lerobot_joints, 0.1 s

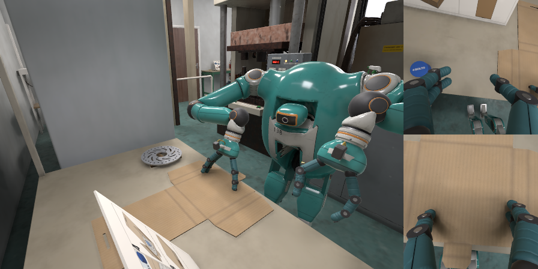R joints 68 46 -59 122 -134 97 -8, 456 -109 19, 43 -3 -90, -2 -100 3, 126, tips 0 -75 146, 12 74 147, -12 74 146. L joints 59 69 -34 124 -116 83 -31, 500 224 129, 50 -14 -85, -7 -99 12, 71, tips 0 44 145, 12 -44 147, -12 -44 147. Torso joints 467. Base. Camera 932 314 447, -63 -68 -37, -72 69 -3
{"right_j1.pos": 67.7, "right_j2.pos": 45.7, "right_j3.pos": -59.4, "right_j4.pos": 121.8, "right_j5.pos": -134.5, "right_j6.pos": 97.0, "right_j7.pos": -8.0, "right_grip.pos": 100, "right_thumb_x.pos": 0.0, "right_thumb_y.pos": -75.3, "right_thumb_z.pos": 145.6, "right_index_x.pos": 11.5, "right_index_y.pos": 73.7, "right_index_z.pos": 146.7, "right_middle_x.pos": -11.5, "right_middle_y.pos": 73.8, "right_middle_z.pos": 146.4, "left_j1.pos": 58.9, "left_j2.pos": 69.3, "left_j3.pos": -33.9, "left_j4.pos": 123.7, "left_j5.pos": -115.8, "left_j6.pos": 82.7, "left_j7.pos": -31.0, "left_grip.pos": 56, "left_thumb_x.pos": 0.0, "left_thumb_y.pos": 44.4, "left_thumb_z.pos": 145.4, "left_index_x.pos": 11.5, "left_index_y.pos": -43.7, "left_index_z.pos": 146.6, "left_middle_x.pos": -11.5, "left_middle_y.pos": -43.7, "left_middle_z.pos": 146.6, "t1.pos": 467.2, "forward.pos": 0.0, "left.pos": 0.0, "turn_left.pos": 0.0}

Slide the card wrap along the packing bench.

{"right_j1.pos": 66.9, "right_j2.pos": 46.5, "right_j3.pos": -59.9, "right_j4.pos": 123.8, "right_j5.pos": -134.5, "right_j6.pos": 97.5, "right_j7.pos": -7.7, "right_grip.pos": 92, "right_thumb_x.pos": 0.0, "right_thumb_y.pos": -68.7, "right_thumb_z.pos": 147.9, "right_index_x.pos": 11.5, "right_index_y.pos": 73.6, "right_index_z.pos": 146.8, "right_middle_x.pos": -11.5, "right_middle_y.pos": 69.4, "right_middle_z.pos": 147.9, "left_j1.pos": 58.9, "left_j2.pos": 69.3, "left_j3.pos": -33.9, "left_j4.pos": 123.7, "left_j5.pos": -115.8, "left_j6.pos": 82.8, "left_j7.pos": -31.0, "left_grip.pos": 57, "left_thumb_x.pos": 0.0, "left_thumb_y.pos": 44.7, "left_thumb_z.pos": 145.4, "left_index_x.pos": 11.5, "left_index_y.pos": -44.0, "left_index_z.pos": 146.9, "left_middle_x.pos": -11.5, "left_middle_y.pos": -44.0, "left_middle_z.pos": 146.9, "t1.pos": 466.9, "forward.pos": 0.0, "left.pos": 0.0, "turn_left.pos": 0.0}
